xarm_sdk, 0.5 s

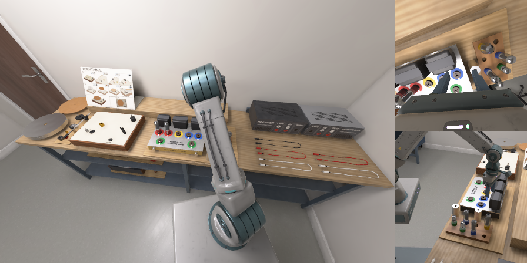R 609 -19 197, 0 0 -100, -53 -85 0, 54. Base. Head -10 48. Camera 1 137 759, 66 -12 -74, -17 -99 0
arm.set_servo_cartesian([608.8, -19.5, 196.7, 179.9, -0.1, -32.1])
arm.set_gripper_position(416)
base.move(0.0, 0.0, 0.0)
head.move(-9.9, 48.0)

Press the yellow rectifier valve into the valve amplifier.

arm.set_servo_cartesian([598.4, -116.6, 166.0, 179.6, -0.1, -36.9])
